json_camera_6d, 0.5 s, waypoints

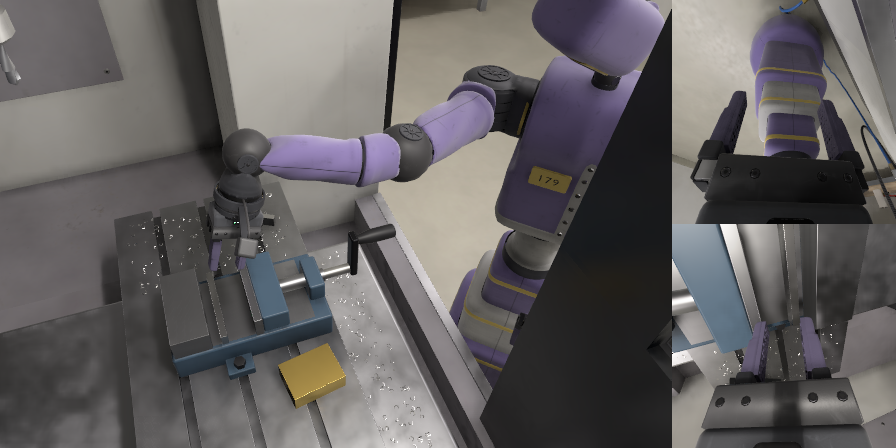R -160 54 809, -25 82 52, -89 1 -45, 30. L 349 213 953, 0 67 74, -90 -32 30, 68. Camera 1210, 0 -67 -74
{"right": {"position": [-0.160, 0.054, 0.809], "rotation": [0.376, 0.573, -0.728, -0.893, 0.014, -0.450], "gripper": 0.030}, "left": {"position": [0.349, 0.213, 0.953], "rotation": [-0.438, 0.666, -0.604, -0.899, -0.323, 0.296], "gripper": 0.068}}

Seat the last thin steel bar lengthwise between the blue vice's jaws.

{"right": {"position": [-0.159, 0.051, 0.808], "rotation": [0.376, 0.575, -0.727, -0.893, 0.016, -0.449], "gripper": 0.030}, "left": {"position": [0.349, 0.213, 0.953], "rotation": [-0.438, 0.666, -0.604, -0.899, -0.322, 0.296], "gripper": 0.068}}
